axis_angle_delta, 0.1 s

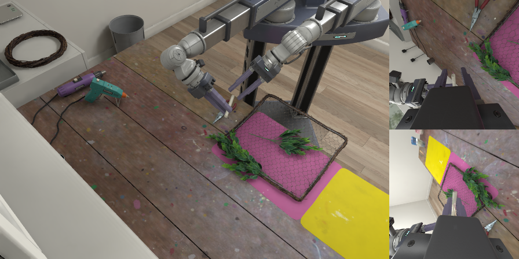R 535 -417 225, 26 69 -68, -21 -65 -74, 9. L 452 -375 222, 18 -70 -69, 23 72 -66, 34. Camera 1238 -536 959, -65 2 -76, 2 100 0

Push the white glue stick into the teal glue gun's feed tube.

right position: 0.4 0.5 0.4; rotation: 0.81 0.48 -0.34 1.9; gripper: 0.0
left position: 0.5 -0.6 0.0; rotation: 0.15 0.01 -0.99 1.9
